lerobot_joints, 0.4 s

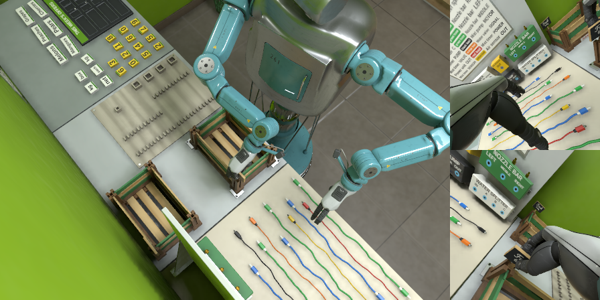R joints 77 -7 -88 78 34 -96 96, 487 90 172, 4 -1 -100, 97 -23 4, 5, tips 15 37 125, 24 56 126, 7 58 125. L joints 34 92 -40 127 60 -53 47, 407 389 220, 0 0 -100, -100 0 0, 96, tips 15 12 123, 21 -106 124, 4 -106 125. Torso joints 411. Base. Camera 868 335 1476, -30 -24 -92, -64 77 0
{"right_j1.pos": 76.6, "right_j2.pos": -7.3, "right_j3.pos": -88.2, "right_j4.pos": 78.2, "right_j5.pos": 33.9, "right_j6.pos": -95.8, "right_j7.pos": 96.4, "right_grip.pos": 5, "right_thumb_x.pos": 15.1, "right_thumb_y.pos": 37.2, "right_thumb_z.pos": 124.7, "right_index_x.pos": 23.5, "right_index_y.pos": 56.4, "right_index_z.pos": 125.5, "right_middle_x.pos": 7.2, "right_middle_y.pos": 57.6, "right_middle_z.pos": 125.2, "left_j1.pos": 33.9, "left_j2.pos": 92.1, "left_j3.pos": -39.9, "left_j4.pos": 126.9, "left_j5.pos": 59.6, "left_j6.pos": -53.2, "left_j7.pos": 46.6, "left_grip.pos": 100, "left_thumb_x.pos": 15.2, "left_thumb_y.pos": 12.0, "left_thumb_z.pos": 123.1, "left_index_x.pos": 21.2, "left_index_y.pos": -105.7, "left_index_z.pos": 124.2, "left_middle_x.pos": 4.1, "left_middle_y.pos": -106.2, "left_middle_z.pos": 125.3, "t1.pos": 411.1, "forward.pos": 0.0, "left.pos": 0.0, "turn_left.pos": 0.0}

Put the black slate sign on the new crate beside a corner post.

{"right_j1.pos": 76.6, "right_j2.pos": -7.3, "right_j3.pos": -88.3, "right_j4.pos": 78.2, "right_j5.pos": 33.8, "right_j6.pos": -95.7, "right_j7.pos": 96.4, "right_grip.pos": 16, "right_thumb_x.pos": 15.0, "right_thumb_y.pos": 30.2, "right_thumb_z.pos": 124.7, "right_index_x.pos": 23.6, "right_index_y.pos": 63.5, "right_index_z.pos": 125.5, "right_middle_x.pos": 7.1, "right_middle_y.pos": 63.9, "right_middle_z.pos": 125.2, "left_j1.pos": 33.9, "left_j2.pos": 92.1, "left_j3.pos": -39.9, "left_j4.pos": 126.9, "left_j5.pos": 59.6, "left_j6.pos": -53.2, "left_j7.pos": 46.7, "left_grip.pos": 100, "left_thumb_x.pos": 15.2, "left_thumb_y.pos": 12.0, "left_thumb_z.pos": 123.1, "left_index_x.pos": 21.2, "left_index_y.pos": -105.7, "left_index_z.pos": 124.2, "left_middle_x.pos": 4.1, "left_middle_y.pos": -106.2, "left_middle_z.pos": 125.3, "t1.pos": 411.0, "forward.pos": 0.0, "left.pos": 0.0, "turn_left.pos": 0.0}
